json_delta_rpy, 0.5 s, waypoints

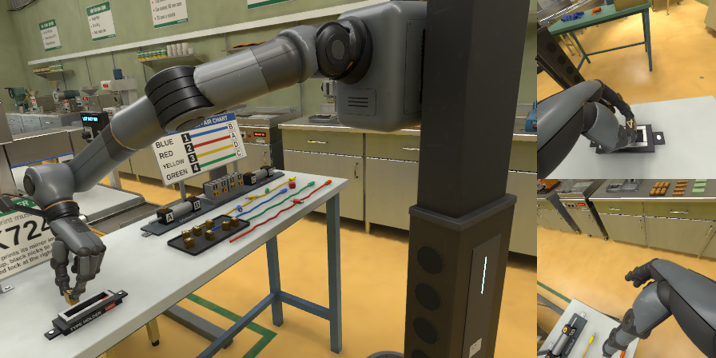R 501 -293 348, 43 60 -68, 49 -78 -38, 96, tips 17 -13 122, 29 106 123, 6 107 125, -18 107 121. L 210 732 70, -16 32 -93, 76 64 9, 6, tips 17 -32 124, 25 -64 125, 6 -45 64, -14 -43 57. Base. Camera -502 706 445, 82 -49 -30, -53 -84 -8

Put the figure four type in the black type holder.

{"right": {"position": {"x": 0.1, "y": -0.1, "z": -0.1}}, "left": {"position": {"x": 2.3, "y": 3.6, "z": -9.9}, "rotation": {"roll": 0.7, "pitch": -0.2, "yaw": -0.2}, "grip": 0.00, "thumb": {"thumb_x": 2.8, "thumb_y": -14.8, "thumb_z": -4.5}, "index": {"index_x": -1.0, "index_y": 15.0, "index_z": -5.0}, "middle": {"middle_x": 0.0, "middle_y": -0.1, "middle_z": 0.0}, "ring": {"ring_x": 0.1, "ring_y": -0.1, "ring_z": 0.0}}}
